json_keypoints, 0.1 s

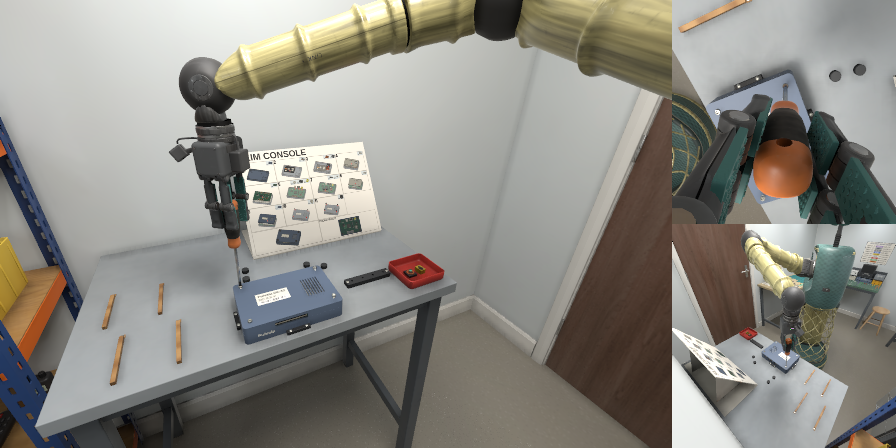R 836 -185 218, -2 0 -100, 43 -90 -1, 30. Base. Camera 329 110 472, 57 -70 -44, -77 -63 1
{"arm": {"points": [838.3, -184.2, 337.8, 825.1, -162.0, 218.0, 846.8, -207.1, 217.7]}, "base": [0.0, 0.0, 0.000]}

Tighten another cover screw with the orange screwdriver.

{"arm": {"points": [837.1, -183.9, 333.5, 835.9, -162.9, 213.5, 835.3, -204.5, 213.5]}}
